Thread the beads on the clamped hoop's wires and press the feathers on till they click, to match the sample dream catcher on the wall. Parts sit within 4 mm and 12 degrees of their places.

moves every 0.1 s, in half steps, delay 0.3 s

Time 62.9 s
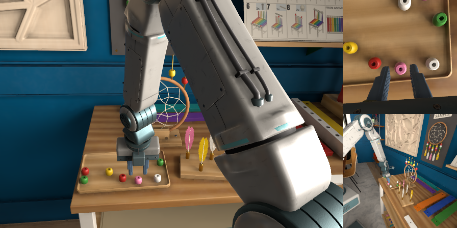C529 R480637408497597524599500512030e496503357

R500524500
R500532500
R499534502
R500528500
R498520499
hold
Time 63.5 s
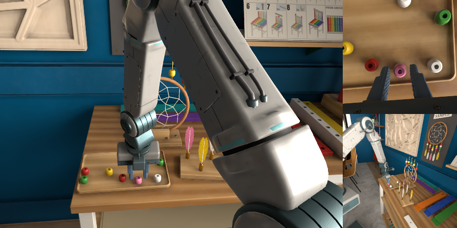C529 R480642408497597524599500512030e494506358

hold
hold
R500502500500500500480
hold
hold
hold
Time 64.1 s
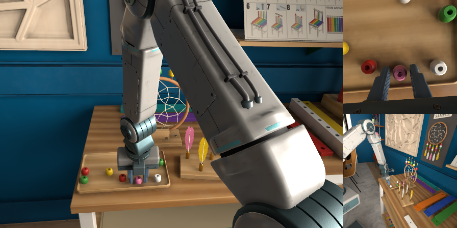C529 R480645408497597524599500512030e492509360

R500494500
R499476502
R500450507
R498426519
R500412533
R502406544
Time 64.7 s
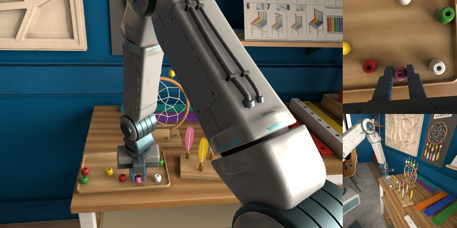C529 R480643408497597524599500512020e493507359

R502406551
R501406556
R498406559
R500406560e537480490
R501408558501500498500e532486494
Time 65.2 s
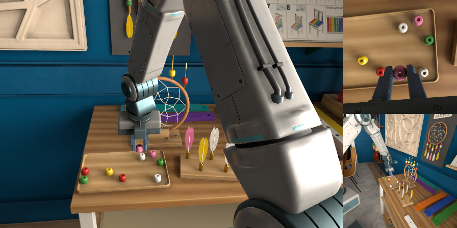C529 R480619417497597524599500512020e506495353

R501408558e524490495
R500408560
R500408560
R500410560
R500410563502500501500
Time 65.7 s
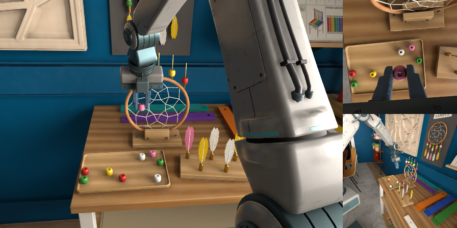C529 R481592432498597524599499512020e515490351

R498418569
R498428576
R496450575
R496476569
R494496555
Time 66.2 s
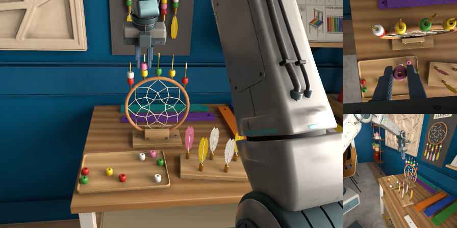C529 R481567449497597525599500513020e516493356

R494508538
R497510520
hold
R499504502
hold
